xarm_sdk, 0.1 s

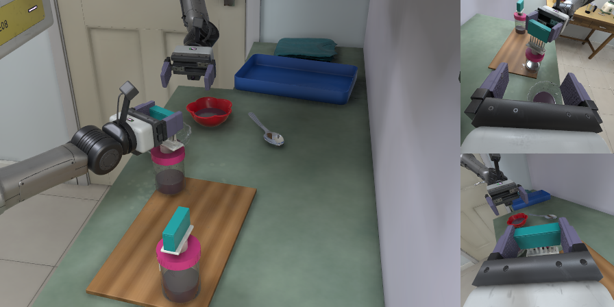R 430 -94 194, 49 87 0, 87 -49 1, 70. L 431 87 198, 0 -97 -26, -100 0 0, 94. Base. Camera 745 -1005 690, -16 84 -53, 98 18 -1
right.set_servo_cartesian([430.2, -94.4, 194.4, 57.9, -89.5, -177.1])
right.set_gripper_position(637)
left.set_servo_cartesian([431.3, 86.5, 198.0, -179.6, -75.0, -90.3])
left.set_gripper_position(850)
base.move(0.0, 0.0, 0.0)

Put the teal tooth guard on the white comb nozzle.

right.set_servo_cartesian([430.1, -94.5, 195.0, 53.8, -89.6, -173.0])
right.set_gripper_position(550)
left.set_servo_cartesian([431.1, 86.7, 197.9, -179.6, -75.0, -90.2])
base.move(-0.1, 0.0, 0.0)
